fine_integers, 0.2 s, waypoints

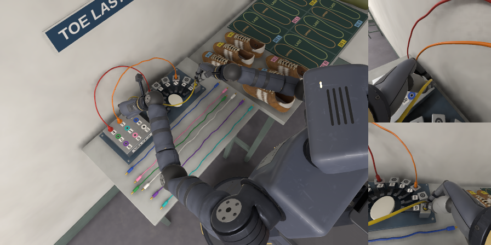R 609 -180 97, 27 37 -89, 92 -36 14, 0, tips 16 41 126, 17 52 126, 6 44 67, -10 42 60, -22 41 55. L 731 148 106, 58 -18 -80, -29 -96 0, 0, tips 15 -39 125, 17 -50 125, 7 -44 66, -10 -40 59, -21 -40 53. Base. Camera 110 329 1056, 35 -29 -89, -69 -73 -3
60863,-18023,9697,-23792,-16864,-6750,0,1590,4073,12568,1736,5234,12596,648,4403,6741,-982,4155,6004,-2167,4069,5467,73059,14782,10619,28594,-4282,9641,0,1497,-3890,12467,1668,-5047,12535,661,-4406,6631,-986,-4032,5917,-2138,-4014,5349,0,0,0

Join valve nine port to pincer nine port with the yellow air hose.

60848,-18005,9139,-23811,-16840,-6594,0,1609,5736,12017,1950,3604,11998,648,4402,6640,-1004,4169,5977,-2067,4069,5365,73315,14663,9746,29040,-4330,8488,0,1582,-5164,12027,1844,-3879,12085,661,-4406,6332,-977,-4129,5715,-2138,-4109,5148,-4,0,-6
